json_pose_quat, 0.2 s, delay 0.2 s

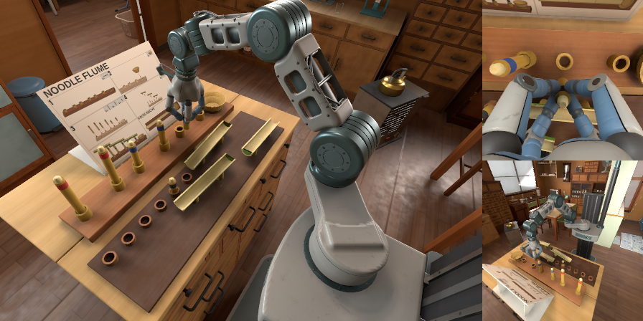R 650 -191 137, 12 1 -99, -66 -75 -8, 16, tips 0 -17 156, 17 0 157, 0 17 157, -17 0 157. Base. Camera 153 318 694, 31 -59 -74, -85 -53 6
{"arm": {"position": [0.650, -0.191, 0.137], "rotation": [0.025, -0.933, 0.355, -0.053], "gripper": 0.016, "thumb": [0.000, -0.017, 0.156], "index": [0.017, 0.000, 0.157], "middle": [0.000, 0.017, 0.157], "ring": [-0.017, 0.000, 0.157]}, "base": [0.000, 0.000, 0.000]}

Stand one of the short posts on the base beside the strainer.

{"arm": {"position": [0.681, -0.280, 0.140], "rotation": [0.022, -0.928, 0.368, -0.055], "gripper": 0.001, "thumb": [0.000, -0.001, 0.147], "index": [-0.010, 0.000, 0.139], "middle": [0.000, -0.011, 0.139], "ring": [0.011, 0.000, 0.138]}}
